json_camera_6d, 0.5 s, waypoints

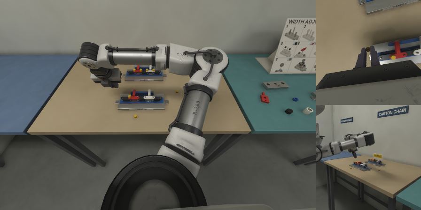R -214 -97 614, -1 27 96, 100 -2 1, 12. Camera 506, 0 -62 -78
{"arm": {"position": [-0.214, -0.097, 0.614], "rotation": [-0.018, -0.963, 0.268, 1.000, -0.015, 0.012], "gripper": 0.012}}

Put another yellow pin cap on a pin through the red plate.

{"arm": {"position": [-0.113, -0.063, 0.594], "rotation": [-0.007, -0.963, 0.270, 1.000, -0.007, 0.001], "gripper": 0.000}}
